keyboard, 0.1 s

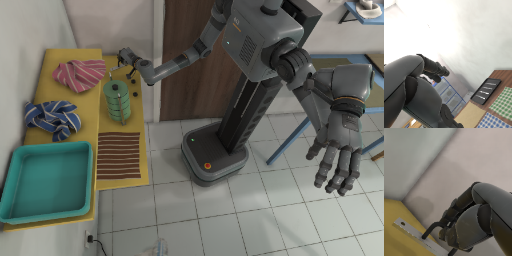R -268 915 1044, -44 77 47, -53 -64 56, 2, tips 16 37 123, 24 55 125, 6 56 124, -13 55 121. L 348 447 222, -16 86 -48, 27 50 82, 96, tips 17 13 122, 29 -106 123, 6 -107 125, -18 -107 121. Base. Camera 1026, 11 82 56, 99 -14 0

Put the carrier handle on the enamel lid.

R> d3 r8 s10 q3 x2
